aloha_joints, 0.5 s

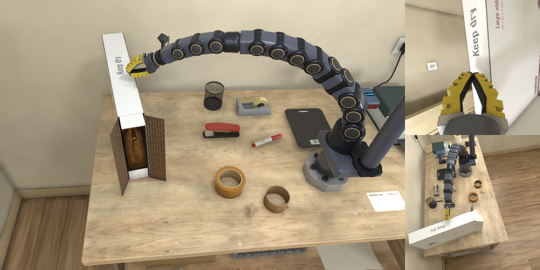R joints 28 18 -9 11 13 8 85, 680 -185 1235, 81 -20 -55, -54 11 -83, 0. Camera 604 670 1878, -12 -66 -74, -99 11 7
[0.490, 0.316, -0.153, 0.187, 0.233, 0.147, 1.484, 0.00]

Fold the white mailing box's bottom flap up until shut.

[0.402, 0.275, -0.090, 0.220, 0.508, 0.225, 0.968, 0.00]
